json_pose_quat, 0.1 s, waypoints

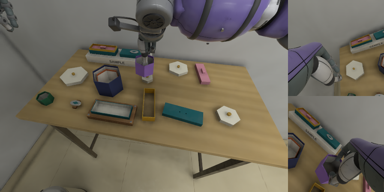R 541 -78 1018, 0 0 -100, 99 -15 0, 19, tips 17 29 120, 15 83 126, 6 44 75, -10 40 66. L 559 268 1153, 0 0 -100, -100 0 0, 0, tips 15 -36 124, 16 -57 125, 6 -44 74, -10 -40 66. Base. Camera 169 -12 1283, 62 -10 -78, -16 -99 0
{"right": {"position": [0.541, -0.078, 1.018], "rotation": [0.001, 0.757, 0.654, -0.002], "gripper": 0.019, "thumb": [0.017, 0.029, 0.120], "index": [0.015, 0.083, 0.126], "middle": [0.006, 0.044, 0.075], "ring": [-0.010, 0.040, 0.066]}, "left": {"position": [0.559, 0.268, 1.153], "rotation": [0.000, -0.707, 0.707, 0.000], "gripper": 0.000, "thumb": [0.015, -0.036, 0.124], "index": [0.016, -0.057, 0.125], "middle": [0.006, -0.044, 0.074], "ring": [-0.010, -0.040, 0.066]}, "base": [0.000, 0.000, 0.000]}

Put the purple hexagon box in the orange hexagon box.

{"right": {"position": [0.567, 0.019, 1.018], "rotation": [0.001, 0.684, 0.729, 0.002], "gripper": 0.072, "thumb": [0.018, -0.005, 0.121], "index": [0.014, 0.119, 0.117], "middle": [0.006, 0.044, 0.074]}, "left": {"thumb": [0.015, -0.037, 0.124], "ring": [-0.010, -0.040, 0.065]}}
